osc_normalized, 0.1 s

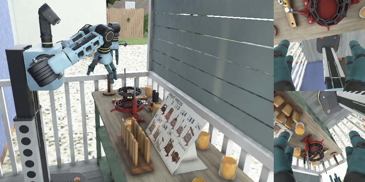R 373 -295 425, -9 31 -95, -89 40 21, 112, tips 19 -66 131, 19 66 131, -19 66 131, -19 -66 131. L 444 168 396, 0 0 -100, 0 -100 0, 112, tips 19 66 131, 19 -66 131, -19 -66 131, -19 66 131. Base. Camera 409 -1404 742, 12 93 -34, 99 -12 2

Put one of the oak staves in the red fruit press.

[0.015, -0.042, 0.014, -0.089, -0.020, 0.026, -1.00, 0.000, 0.000, 0.000, 0.000, 0.000, 0.000, 0.000, 0.000, 0.000, 0.000, 0.000, 0.000, 0.000, 0.000, 0.000, 0.000, 0.000, 0.000, -1.00, 0.000, 0.000, 0.000, 0.000, 0.000, 0.000, 0.000, 0.000, 0.000, 0.000, 0.000, 0.000, 0.000, 0.000, 0.000]
